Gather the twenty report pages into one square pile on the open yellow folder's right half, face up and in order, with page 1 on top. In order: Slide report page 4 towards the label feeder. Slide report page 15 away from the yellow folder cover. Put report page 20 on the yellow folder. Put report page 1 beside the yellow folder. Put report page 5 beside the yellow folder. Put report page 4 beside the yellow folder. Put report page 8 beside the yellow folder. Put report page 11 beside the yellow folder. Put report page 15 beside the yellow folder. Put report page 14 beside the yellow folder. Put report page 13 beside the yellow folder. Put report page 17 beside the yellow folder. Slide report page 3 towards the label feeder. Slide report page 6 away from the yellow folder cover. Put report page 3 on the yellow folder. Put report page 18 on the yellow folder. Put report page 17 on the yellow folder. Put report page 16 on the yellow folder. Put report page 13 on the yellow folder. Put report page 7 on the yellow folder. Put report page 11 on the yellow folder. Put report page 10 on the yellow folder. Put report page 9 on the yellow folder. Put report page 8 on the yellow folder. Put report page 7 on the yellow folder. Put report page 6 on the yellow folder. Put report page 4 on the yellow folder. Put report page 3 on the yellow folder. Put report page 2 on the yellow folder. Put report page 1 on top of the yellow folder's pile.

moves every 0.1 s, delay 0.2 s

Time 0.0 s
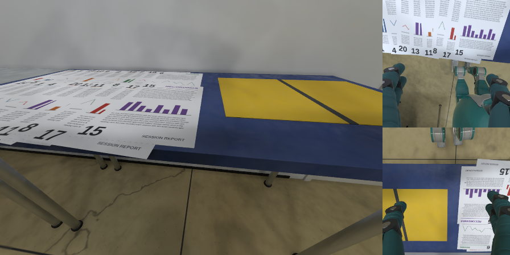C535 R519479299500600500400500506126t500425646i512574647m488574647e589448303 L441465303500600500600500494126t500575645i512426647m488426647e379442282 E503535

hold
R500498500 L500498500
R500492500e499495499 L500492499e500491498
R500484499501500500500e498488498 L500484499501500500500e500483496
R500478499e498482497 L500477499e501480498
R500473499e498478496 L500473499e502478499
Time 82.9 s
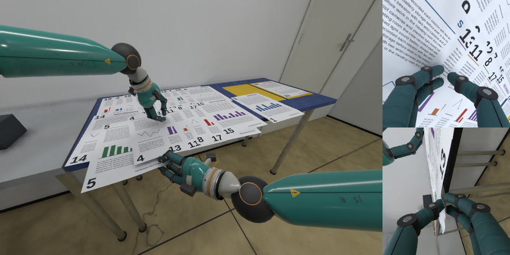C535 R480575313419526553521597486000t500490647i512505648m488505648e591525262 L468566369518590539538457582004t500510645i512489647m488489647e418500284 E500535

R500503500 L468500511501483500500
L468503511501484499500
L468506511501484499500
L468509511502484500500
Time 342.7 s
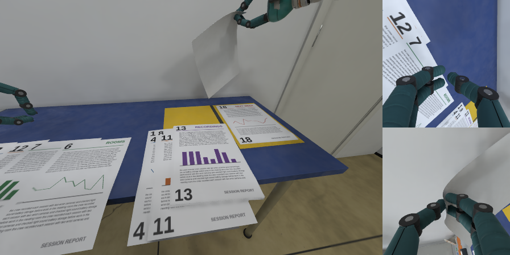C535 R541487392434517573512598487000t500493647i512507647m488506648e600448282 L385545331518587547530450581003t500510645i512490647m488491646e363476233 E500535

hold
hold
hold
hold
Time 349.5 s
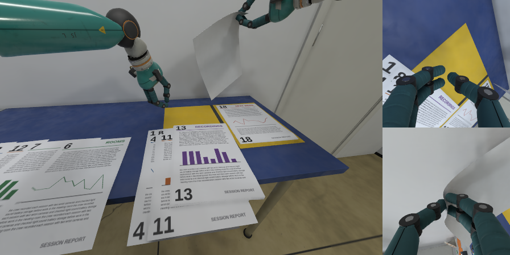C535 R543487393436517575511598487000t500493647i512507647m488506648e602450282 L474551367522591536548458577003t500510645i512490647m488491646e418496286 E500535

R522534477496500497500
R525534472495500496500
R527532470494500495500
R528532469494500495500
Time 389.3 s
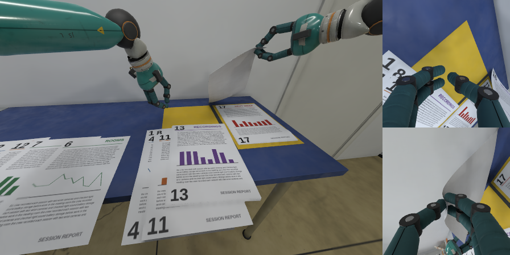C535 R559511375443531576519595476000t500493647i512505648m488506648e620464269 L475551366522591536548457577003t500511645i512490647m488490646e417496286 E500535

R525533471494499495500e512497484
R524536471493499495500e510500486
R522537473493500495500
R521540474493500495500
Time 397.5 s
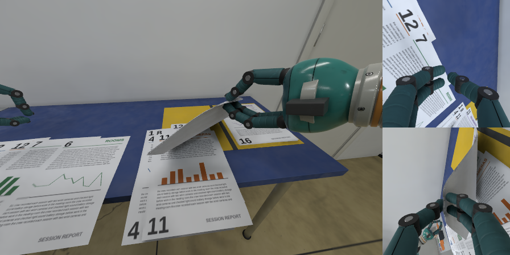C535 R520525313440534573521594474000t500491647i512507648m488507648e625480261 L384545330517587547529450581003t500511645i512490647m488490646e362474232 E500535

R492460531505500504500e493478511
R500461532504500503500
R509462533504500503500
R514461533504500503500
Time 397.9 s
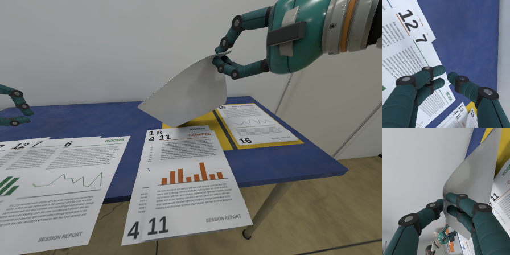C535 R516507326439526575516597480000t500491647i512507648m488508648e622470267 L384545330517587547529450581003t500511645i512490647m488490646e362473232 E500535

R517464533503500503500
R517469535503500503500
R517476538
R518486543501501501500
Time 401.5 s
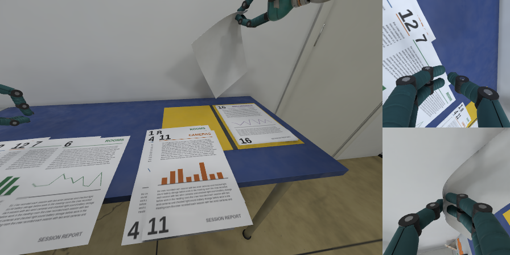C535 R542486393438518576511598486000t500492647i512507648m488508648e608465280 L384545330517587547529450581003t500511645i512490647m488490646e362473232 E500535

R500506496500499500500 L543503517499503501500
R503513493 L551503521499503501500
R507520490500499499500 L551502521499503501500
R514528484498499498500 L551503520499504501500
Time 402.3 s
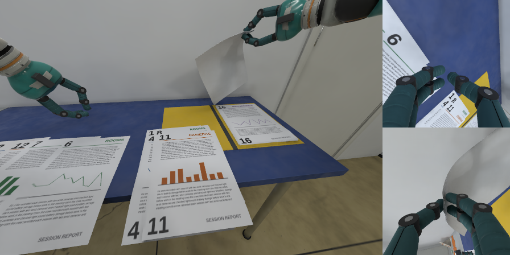C535 R548501383438523575515597483000t500491647i512507648m488508648e615472274 L418547344520588543537453580003t500511645i512490647m488490646e372487251 E500535

R527532469494499495500 L550504520499503501500
R527532470494500495500 L550503520499504501500
R526533470494500495500 L549503520499504501500
R525534471494499495500 L549503520499503500500
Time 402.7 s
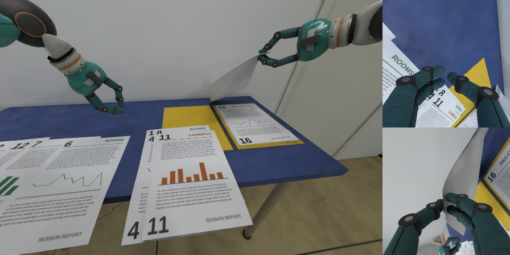C535 R560515369439534572522594474000t500492647i512507648m488508648e624471263 L441549353520589540541455579003t500511645i512490647m488490646e385494266 E500535

R525535473493499495500 L550503520499503500500
R524537475493500494500 L550503521499503501500
R523539477494500494500 L546503519499503501500
R521542478493500494500 L528502511
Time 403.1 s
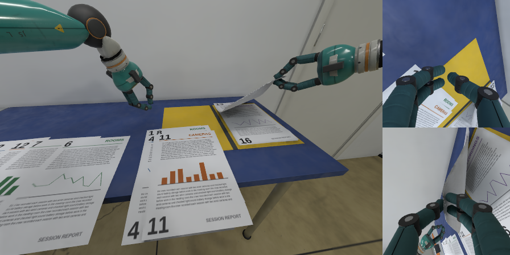C535 R572531357442545568529589465000t500492647i512507648m488508648e630472255 L463551362522590537546457578003t500511645i512490647m488490646e403497279 E500535

R520542481492500494500 L509501503
R517541484493500494500e498504502
R514540486493500494500
R513535489493500494500
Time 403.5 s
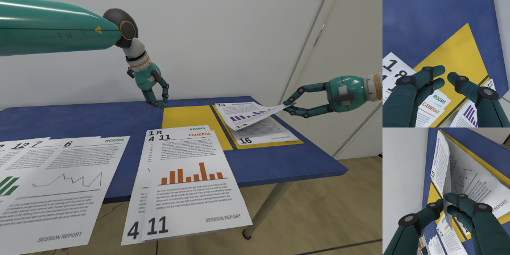C535 R581549348447557563537582456000t500492647i512507648m488508648e632474251 L473551366522591536548458577003t500511645i512490647m488490646e416496285 E500535

R510531491494500495500
R506517495497500497500
hold
R500500500 L500499500
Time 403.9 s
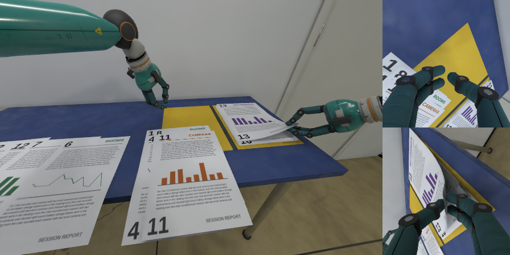C535 R586564343452566557543575449000t500492647i512507648m488508648e630477253 L473552366522591536548458577003t500511645i512490647m488490646e416496285 E500535

hold
R498497502
R493479506503500503500
R487461511507500506500
R484454514508500507500
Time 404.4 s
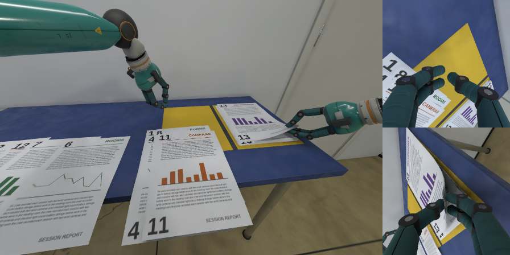C535 R586564343452567557543575449000t500492647i512507648m488508648e630477254 L473552366522591536547458577003t500511645i512490647m488490646e416496285 E500535

R482454517508500507500
R480456520508500506500
R479458522507500506500
R478459524507500506500
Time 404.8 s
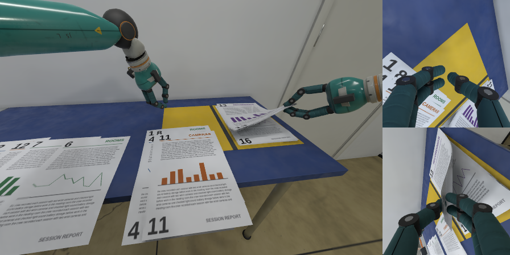C535 R579545349446555564535584458000t500492647i512507648m488508648e632473252 L473551366522591536547458577003t500511645i512490647m488490646e416496285 E500535

R476460526507500506500
R475464527507500506500
R473465529507500506500
R473467530506500505500
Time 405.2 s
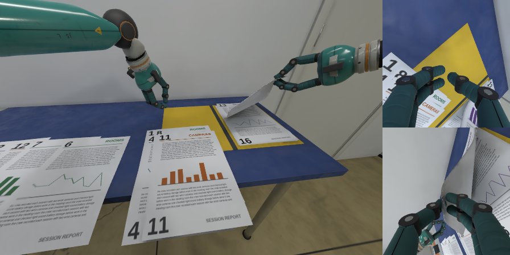C535 R570527360442543569528590467000t500492647i512507648m488508648e630471256 L473552366522591536547458577003t500511645i512490647m488490646e416496285 E500535

R473467531506500505500
R473468531506500505500
R473468531506501505500
R473468530506501505500
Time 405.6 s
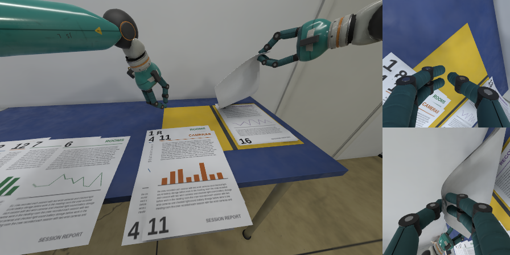C535 R557512373439531572520595476000t500492647i512507648m488508648e623472265 L473552366522591536547458577003t500511645i512490647m488490646e416496285 E500535

R475467529506500505500
R480467523504500504500
R485468515503500502500
R490476507
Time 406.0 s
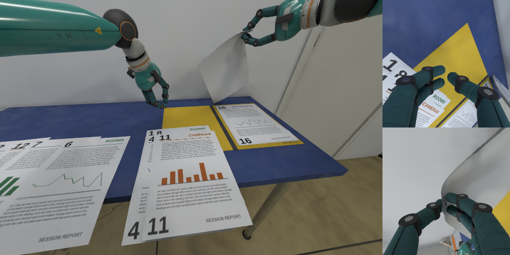C535 R546497387437520575513598484000t500492647i512507648m488508648e613472275 L473552366522591536547458577003t500511645i512490647m488490646e416496285 E500535

R494488501500499500500
R496496498
R497501497500499500500
R499510494500498500500
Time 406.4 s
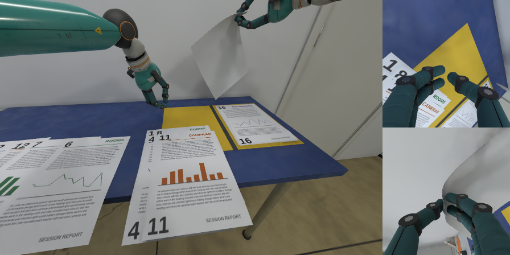C535 R540487391436517575511598487000t500492647i512507648m488508648e609467279 L473552366522591536547458577003t500511645i512490647m488490646e416496285 E500535

R503519491
R511528485498499498500
R518533479497500497500
R523535473496500496500e522502480
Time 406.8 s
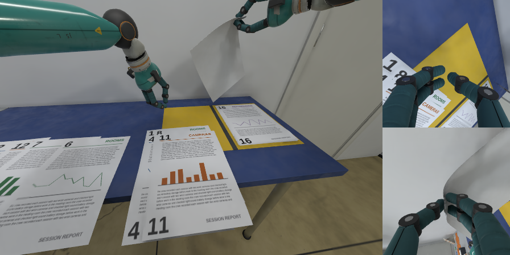C535 R540491388434518573512598487000t500492647i512507648m488508648e610470278 L473552366522591536547458577003t500511645i512490647m488490646e416496285 E500535

R526534469495500495500e523497478
R527531469494500495500e522496477
R527532469493499495500e520497477
R527533469494499495500
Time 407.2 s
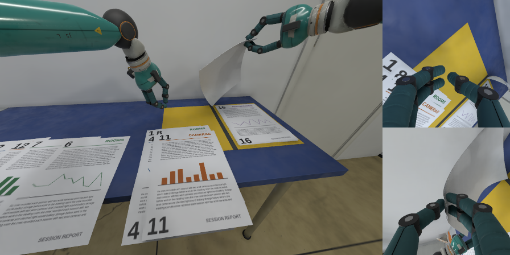C535 R550505377436526572518597481000t500492647i512507648m488508648e619472269 L473551366522591536547458577003t500511645i512490647m488490646e416496285 E500535

R528533470494500494500
R527534472494500494500
R526536473494500495500
R525539474493499495500
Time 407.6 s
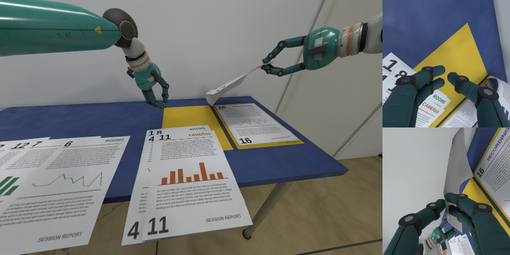C535 R562520363438538569525593472000t500492647i512507648m488508648e628471259 L473551366522591536547458577003t500511645i512490647m488490646e416496285 E500535

R524539477493499494500
R523541480493500494500
R522543482493500493500
R519542484493500493500
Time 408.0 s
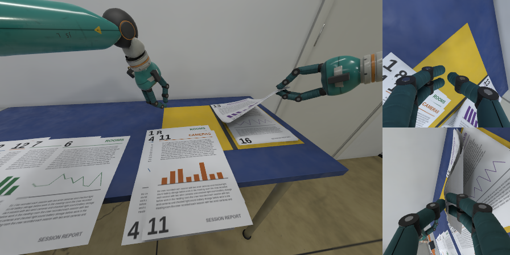C535 R573537352442549564533587463000t500492647i512507648m488508648e632472252 L473551366522591536547458577003t500511645i512490647m488490646e416496285 E500535

R517540488493500494500
R514537490493500494500
R511530493494500495500
R507517496
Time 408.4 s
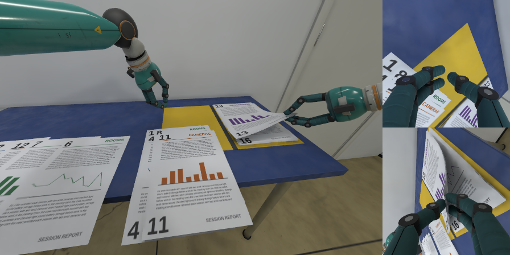C535 R582556344447561559541579455000t500492647i512507648m488508648e632476252 L473551366522591536547458577003t500511645i512490647m488490646e416496285 E500535

hold
R500500500500500499500
hold
hold
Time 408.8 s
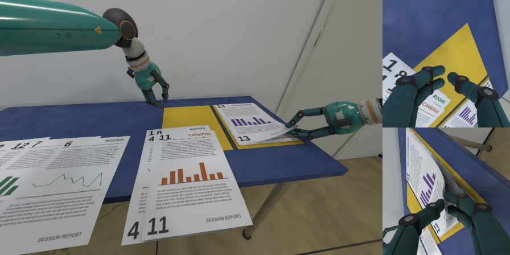C535 R586564342449566555544575451000t500492647i512507648m488508648e630479253 L473551366522591536547458577003t500511645i512490647m488490646e416496285 E500535

R502502497
R503503494
Rt500504497i500497498m500497498
Rt500498498i500503499m500502498
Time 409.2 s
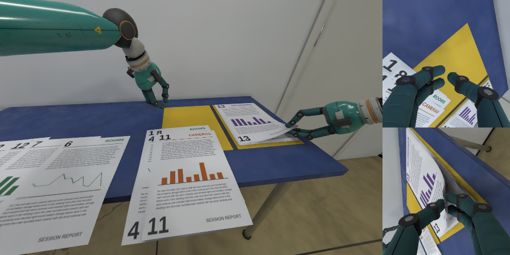C535 R586565342450567555545574451000t500492647i512507648m488508648e631478253 L473551366522591536547458577003t500511645i512490647m488490646e416496285 E500535

Rt500493499i500507499m500506499
Rt500493499i500508499m500507499
hold
Ri500503500
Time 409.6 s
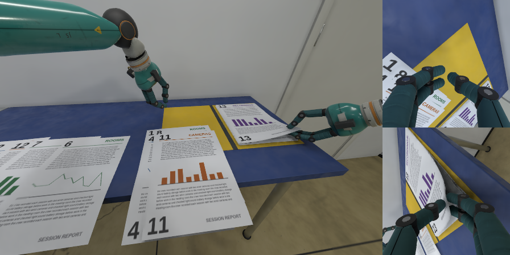C535 R586565341450567555545574451003t500489646i512509647m488510647e631478252 L473551366522591536547458577003t500511645i512490647m488490646e416496285 E500535

Rm500501500
R502500498
R512499486
R523496474501501501500t500498500i500502500m500502500e513492475
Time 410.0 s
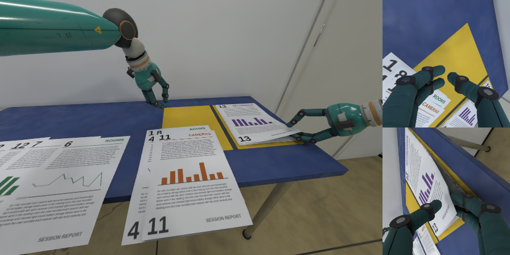C535 R586565341450567555545574451014t500484645i512515646m488515647e631478252 L473551366522591536547458577003t500511645i512490647m488490646e416496285 E500535

R526488471503501503500e516492467
R525481473505500504500
R522477475506500506500
R519472479508501507500
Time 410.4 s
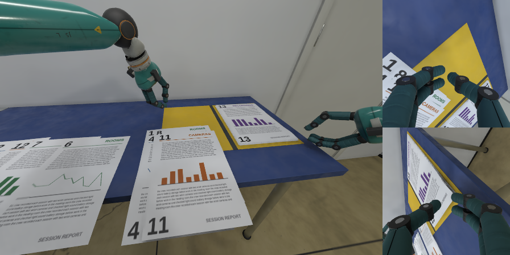C535 R596561330449564558542577452017t500482646i512516647m488516647e636476242 L473551366522591536547458577003t500511645i512490647m488490646e416496285 E500535

R512483487
R504495496502500502500
R500500501
hold
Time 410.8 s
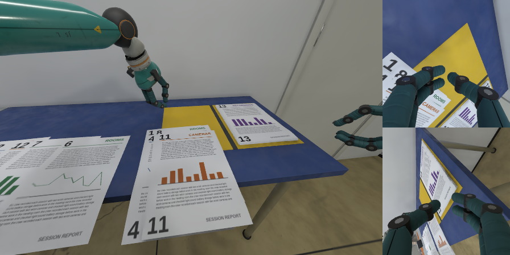C535 R602552323445555563536584459018t500482646i512517647m488517647e640472229 L473551366522591536547458577003t500511645i512490647m488490646e415496286 E500535

hold
B498502499
B496505498
B493509496
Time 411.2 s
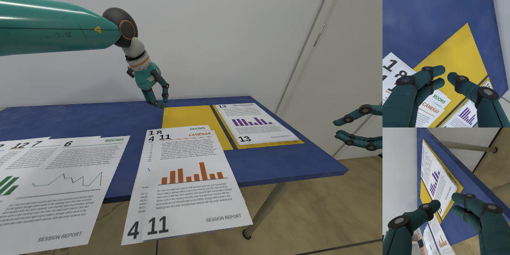C535 R602552323445554563536584459018t500482646i512517647m488517647e640473228 L473551366522591536547458577003t500511645i512490647m488490646e415496285 E500535

B491512494
B488516493
B485519492
B483522490
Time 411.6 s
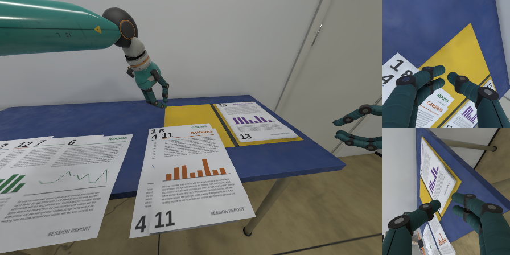C535 R602552323445554563536584459018t500482646i512517647m488517647e641473229 L473551366522591536547458577003t500511645i512490647m488490646e416496286 E500535

B481525489
B479528488
B477530486
B475532485
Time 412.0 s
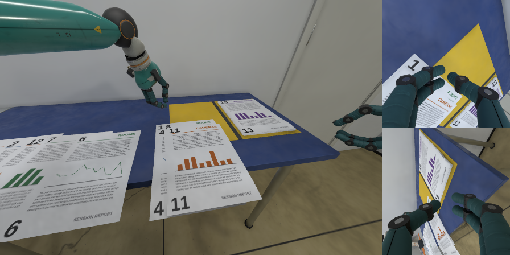C535 R602553323445554563535584459018t500482646i512517647m488517647e642473230 L473551366522591536548458577003t500511645i512490647m488490646e417496286 E500535

B473534485
B473536484
B472537484
B471537483
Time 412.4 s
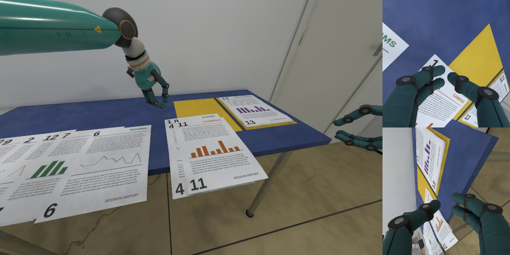C535 R602552323445554563536584459018t500482646i512517647m488517647e642473231 L473551366522591536547458577003t500511645i512490647m488490646e417496287 E500535

B471538483
B471539483
B471538483
B472537483
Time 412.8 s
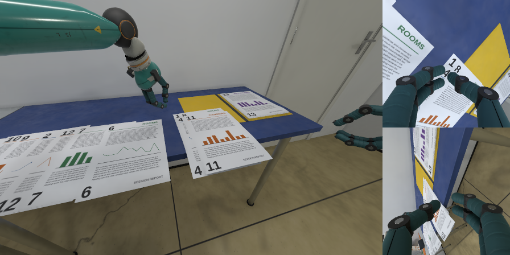C535 R602553323445554563535584459018t500482646i512517647m488517647e642473231 L473551366522591536548458577003t500511645i512490647m488490646e417496287 E500535

B472537483
B473536484
B474534485
B475532486
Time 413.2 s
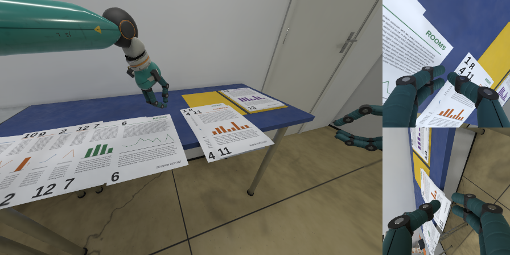C535 R602552323445554563536584459018t500482646i512517647m488517647e642473231 L473551366522591536547458577003t500511645i512490647m488490646e417496286 E500535

B477530486
B479528487
B481525489
B482522490
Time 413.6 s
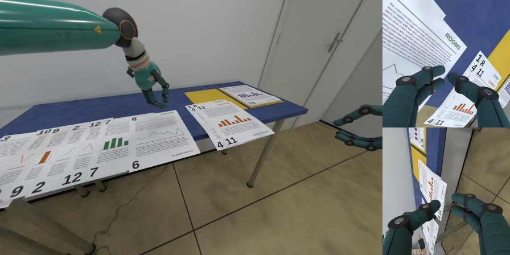C535 R602552323445554563536584459018t500482646i512517647m488517647e642473230 L473551366522591536547458577003t500511645i512490647m488490646e417496286 E500535

B485519492
B488516493
B491512494
B493509496
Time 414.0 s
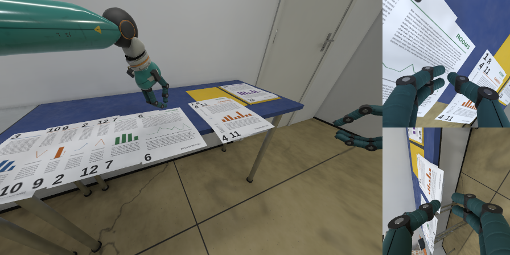C535 R602552323445554564536584459018t500482646i512517647m488517647e641473230 L473551366522591536547458577003t500511645i512490647m488490646e416496286 E500535

B496505498
hold
hold
hold
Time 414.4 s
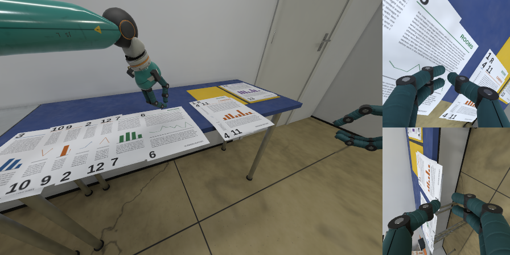C535 R602552323445554564536584459018t500482646i512517647m488517647e641473229 L473551366522591536547457577003t500511645i512490647m488490646e416496286 E500535

hold
hold
R479509496501498501500
R458518493502496503500
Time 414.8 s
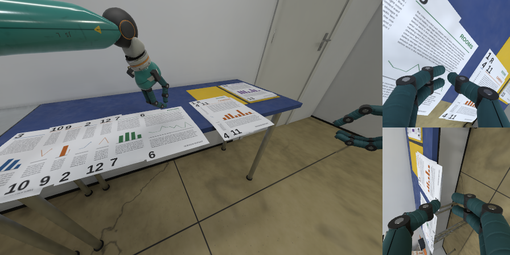C535 R602552323445554563536584459018t500482646i512517647m488517647e640473228 L473551366522591536547458577003t500511645i512490647m488490646e416496285 E500535

R450522491503496504500
R450520491503496503500
R451520491503496503500
R451520492503496504500
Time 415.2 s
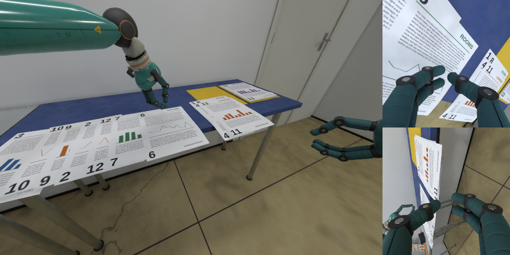C535 R585560320439550562534587464018t500482646i512517647m488517647e640482228 L473551366522591536547458577003t500511645i512490647m488490646e415496285 E500535

R450521491503496504500
R451520491503495503500
R451520491503495503500
R451520491503496503500
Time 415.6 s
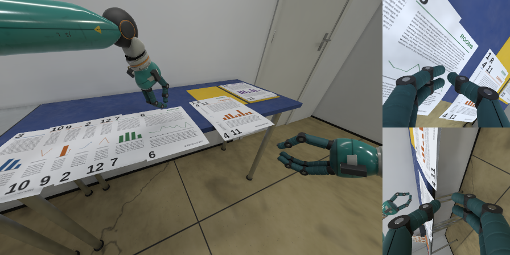C535 R562568316433543560531590470018t500482646i512517647m488517647e635498228 L473551366522591536547458577003t500511645i512490647m488490646e415496285 E500535

R452521491503496503500
R451521491503496504500 L500503499
R450521491502496504500 L501515497
R450520491502495503500 L501529495
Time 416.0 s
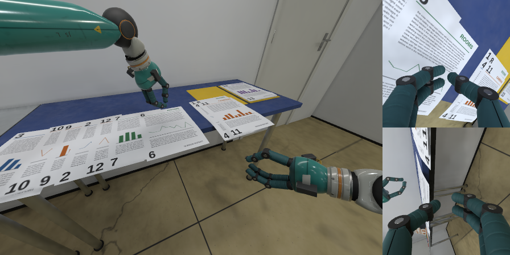C535 R541577312427537558528593477018t500482646i512517647m488517647e626515229 L473551366522591536547458577003t500511645i512490647m488490646e415496285 E500535

R452520492503495503500e469528505 L501536495500499500500
R451520492503496503500e465528504 L501535497
R451520494503497503500e463527504 L500526498
R452519499502497502500e460524507 L500515499
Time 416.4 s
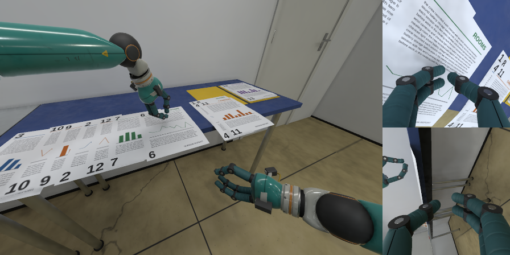C535 R518586308421530554525595483018t500482646i512517647m488517647e613529230 L474564364522591536547458577003t500511645i512490647m488490646e417501284 E500535

R455517510501497501500e459518516 L500508499
R460512524501499501500e458511525 L500502501
R465509531
R471504536 L500501500
